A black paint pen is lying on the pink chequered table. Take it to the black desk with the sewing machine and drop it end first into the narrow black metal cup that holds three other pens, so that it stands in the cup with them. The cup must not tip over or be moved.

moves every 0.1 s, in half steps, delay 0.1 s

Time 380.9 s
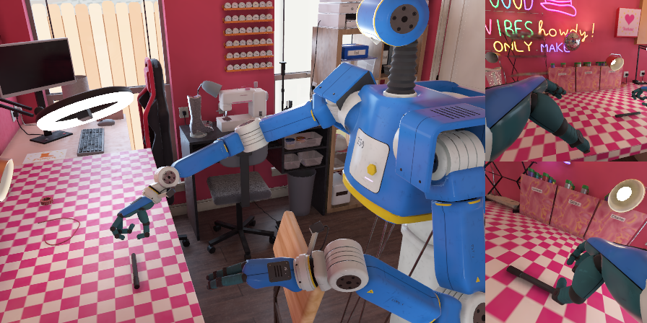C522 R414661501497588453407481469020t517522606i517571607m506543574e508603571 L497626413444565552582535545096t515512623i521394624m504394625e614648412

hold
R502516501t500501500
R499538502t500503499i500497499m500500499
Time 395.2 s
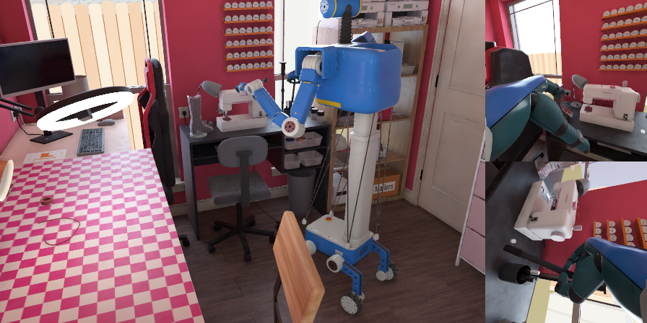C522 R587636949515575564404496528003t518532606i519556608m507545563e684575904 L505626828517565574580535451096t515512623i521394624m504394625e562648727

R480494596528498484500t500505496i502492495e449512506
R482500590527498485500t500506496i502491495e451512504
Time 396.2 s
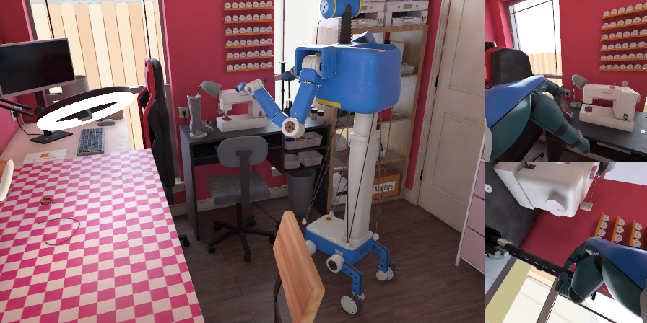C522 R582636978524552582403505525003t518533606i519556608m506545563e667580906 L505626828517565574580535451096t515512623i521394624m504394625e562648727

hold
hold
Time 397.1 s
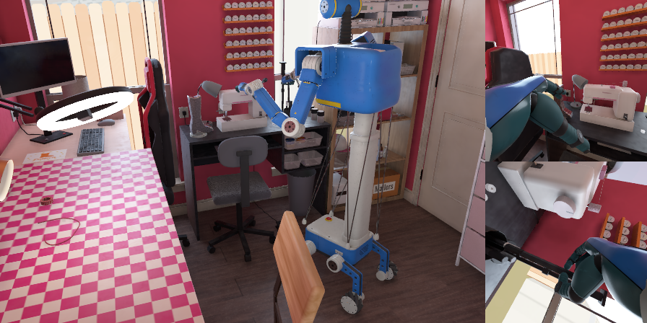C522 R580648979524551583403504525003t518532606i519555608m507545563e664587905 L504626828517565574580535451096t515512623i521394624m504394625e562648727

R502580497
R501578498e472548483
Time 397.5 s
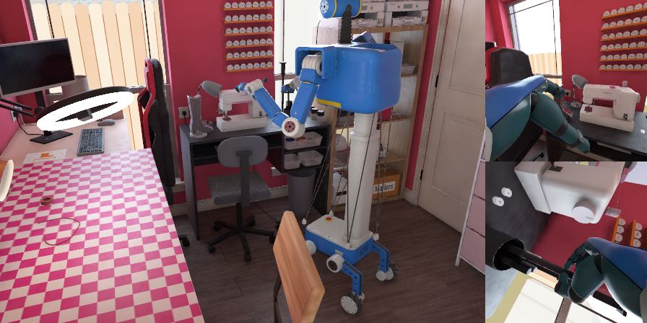C522 R581662979524551583403503525003t518532606i519555608m507545563e661595903 L505626828517565574580535451096t515512623i521394624m504394625e562648727

R502560497
R502546497
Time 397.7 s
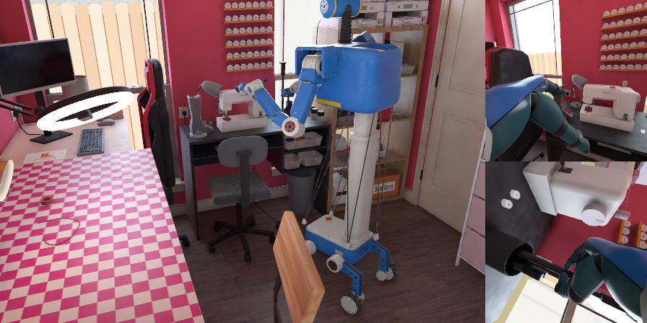C522 R581668979524551583403503525003t518532606i519555608m507545563e658599901 L504626828517565574580535451096t515512623i521394624m504394625e562647726

R502526497
R501510498
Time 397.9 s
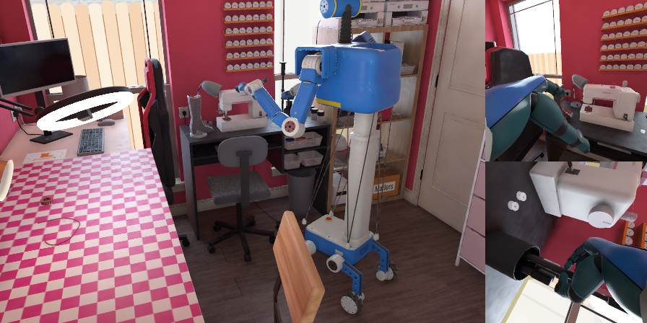C522 R581673979524551583403503525003t518532606i519555608m507545563e656603899 L504626828517565574580535451096t515512623i521394624m504394625e562647726

hold
hold
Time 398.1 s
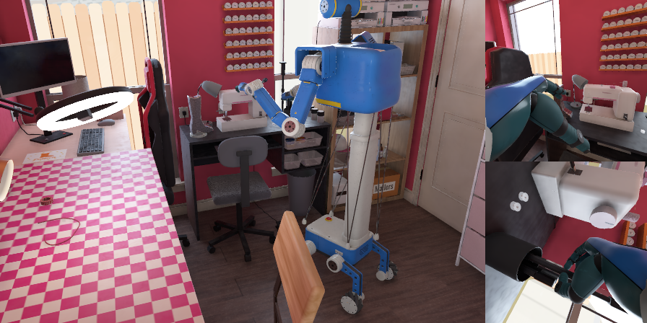C522 R581674979523550583403503525003t518532606i519555608m507545563e656604899 L504626828517565574580535451096t515512623i521394624m504394625e562647726

hold
Rt500501499i501498499
Rt500499500i500499500
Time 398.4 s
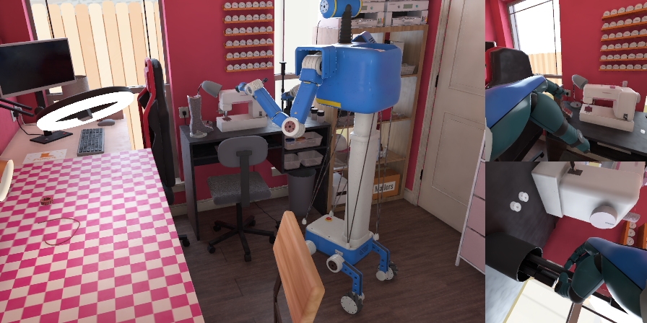C522 R581674979523551583403503525003t518532606i519555608m507545563e655604899 L504626828517565574580535451096t515512623i521394624m504394625e562647726

Rt500498500i500502500
Rt500495501i499505500
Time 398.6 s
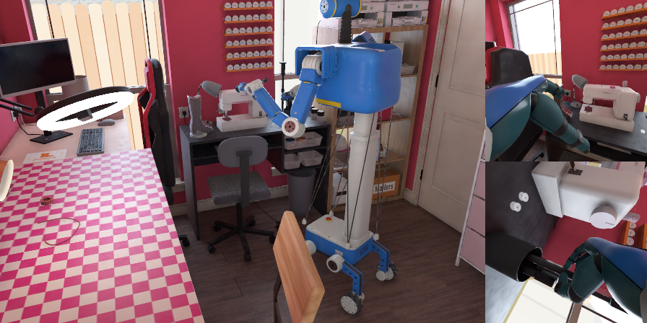C522 R581674979523551583403503525004t518531606i519555608m507545563e655604899 L504626828517565574580535451096t515512623i521394624m504394625e562647726

Rt499490501i498514499m500499503
Rt499494501i498512500m500500506
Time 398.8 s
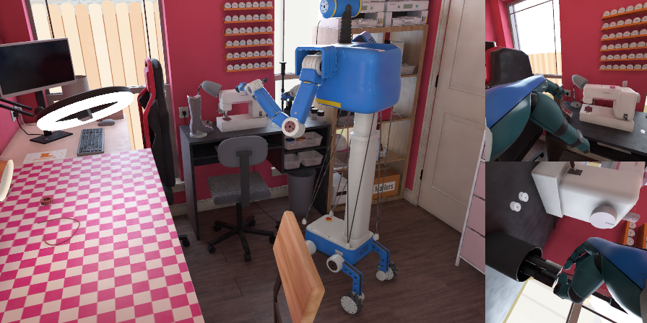C522 R581674979523551583403503525009t518528606i518559608m507545563e655604899 L504626828517565574580535451096t515512623i521394624m504394625e562647726

Rt499498499m500500506
Rm500500506
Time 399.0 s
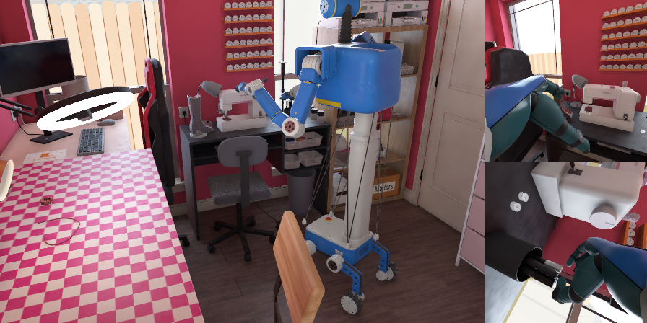C522 R581674979523551583403503525018t517523607i517568607m507544567e655604899 L504626828517565574580535451096t515512623i521394624m504394625e562647726

R502486491t499496499i499506500m500499505
R505466481t499495500m500499504
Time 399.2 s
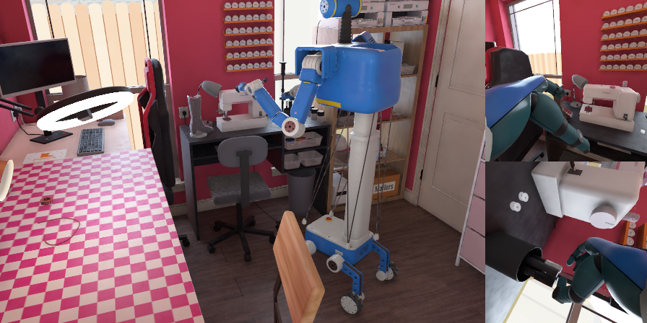C522 R581673979523551583403503525019t517523606i517570608m506544571e656604899 L504626828517565574580535451096t515512623i521394624m504394625e562647726

R509446466497500500500t498490504i498511504m500500503
R513436451493500502500t498489508i499509507e548450523
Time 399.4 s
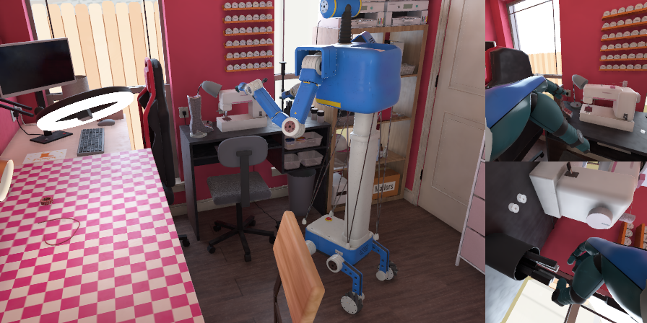C522 R581670977523551583403503525024t516520606i516574608m506543573e657603900 L504626828517565574580535451096t515512623i521394624m504394625e562647726

R516434434485500506500i499508507
R520436419475500509500i500504505
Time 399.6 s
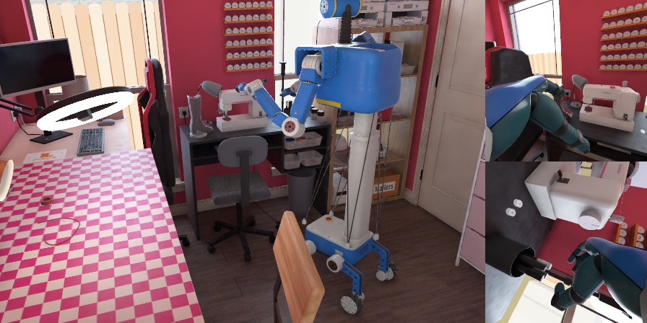C522 R582664972523553582403503525035t515513612i515581613m506544574e662598902 L504626828517565574580535451096t515512623i521394624m504394625e562647726

R522440410470500509500t499498503i500502502
R523444406467500510500t500499502
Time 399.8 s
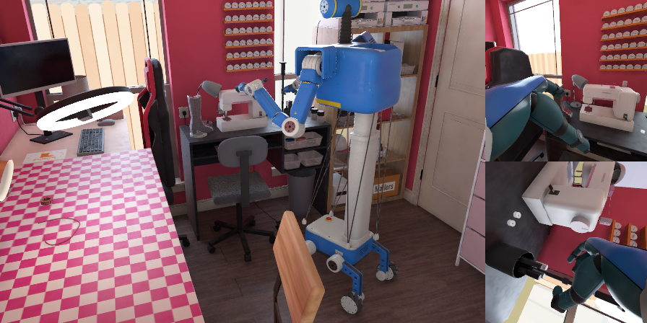C522 R584658962520563575403502524039t514510614i515584616m506544574e672590904 L505626828517565574580535451096t515512623i521394624m504394625e562647727

R523450406467502510500
R522456410468502508500t501500500
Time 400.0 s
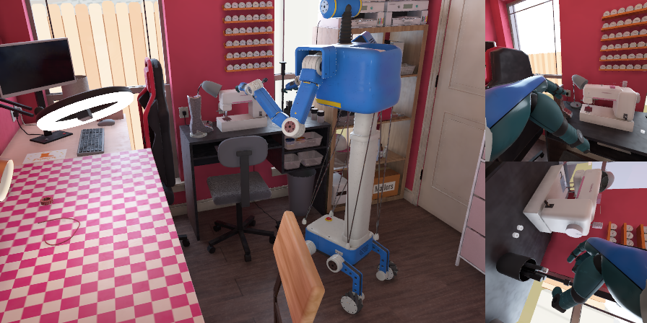C522 R586654955518569570403501524040t514509616i515584616m506544574e675587904 L505626828517565574580535451096t515512623i521394624m504394625e562647727

R519462418471500508500e536458500
R517468427475500509500
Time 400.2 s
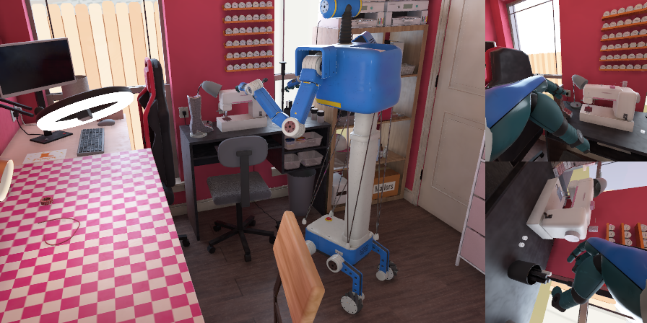C522 R587651946517576563403501525040t515509615i515584616m506544574e680583904 L505626828517565574580535451096t515512623i521394624m504394625e562647727

R514478447482500506500
R507488472490502503500
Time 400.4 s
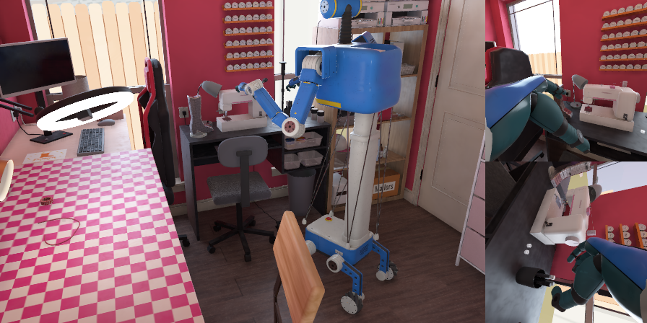C522 R589648939514581557403500524040t515509615i515584616m506544574e683580904 L505626828517565574580535451096t515512623i521394624m504394625e562648727

hold
R500498497
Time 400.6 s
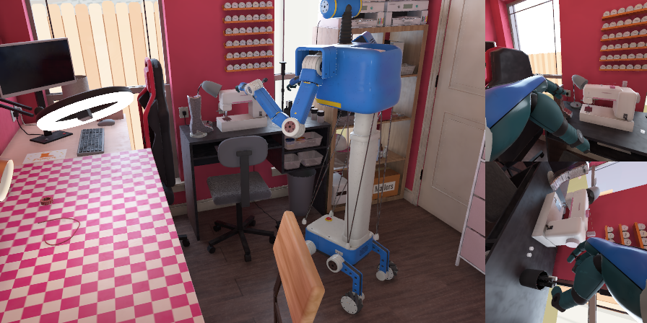C522 R589647937514582555403500525040t515509615i515584616m506544574e685578904 L505626828517565574580535451096t515512623i521394624m504394625e562648727

hold
hold
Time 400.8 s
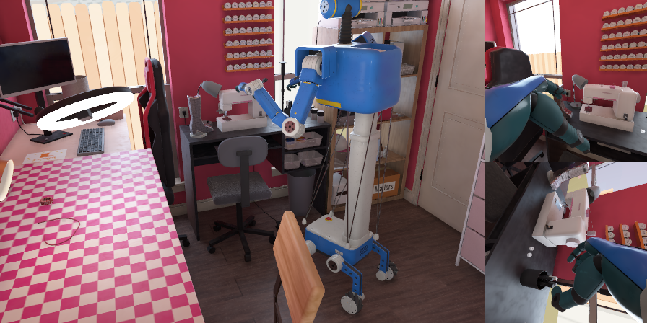C522 R589648937514583555403500525040t515509615i515584616m506544574e684578904 L504626828517565574580535451096t515512623i521394624m504394625e562648727

hold
hold
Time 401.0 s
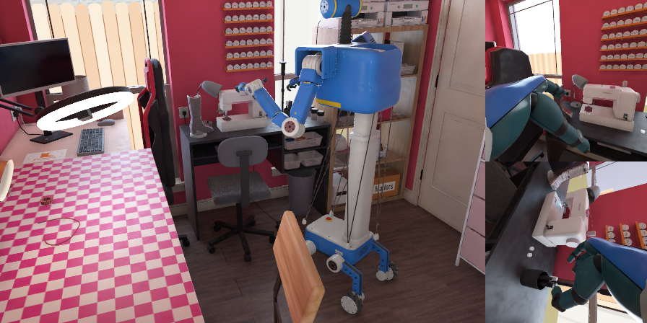C522 R589648937514583555403500525040t515509615i515584616m506544574e684579904 L504626828517565574580535451096t515512623i521394624m504394625e562648727

hold
hold
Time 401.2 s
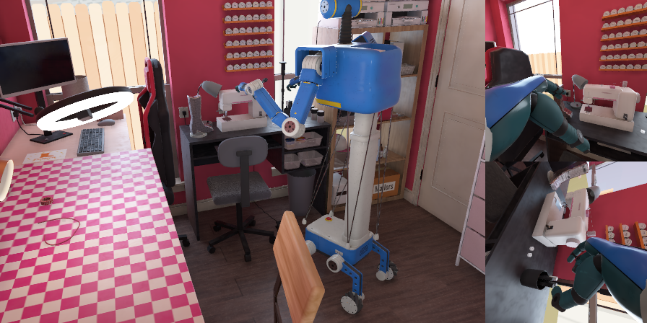C522 R589648937514583555403500525040t515509615i515584616m506544574e684579904 L505626828517565574580535451096t515512623i521394624m504394625e562648727

hold
hold
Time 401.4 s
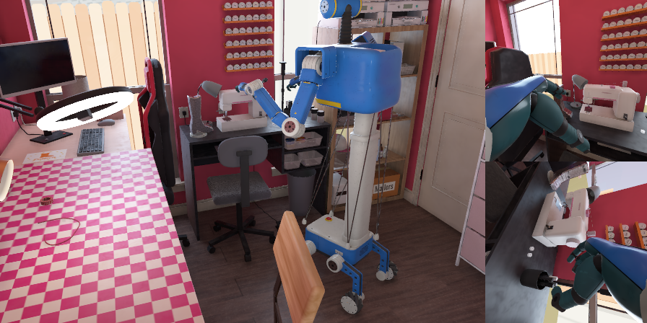C522 R589648937514583555403500525040t515509615i515584616m506544574e684579904 L505626828517565574580535451096t515512623i521394624m504394625e562648727

hold
hold
